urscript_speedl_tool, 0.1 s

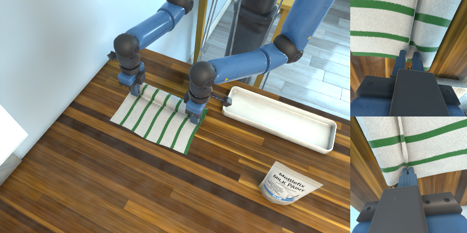R -143 775 620, 0 100 0, -46 1 -89, 2. L 81 775 505, 0 100 0, 46 0 89, 18. Base. Camera 797, 1 84 55, 100 -1 0

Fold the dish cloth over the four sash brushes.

speedl(in_tool([0.000, 0.000, 0.000, 0.00, 0.00, 0.00]), a=5) # right
rq_move(182) # right
speedl(in_tool([0.000, 0.000, -0.009, 0.00, 0.00, 0.00]), a=5) # left
rq_move(178) # left
set_base([0.000, 0.000, 0.00])
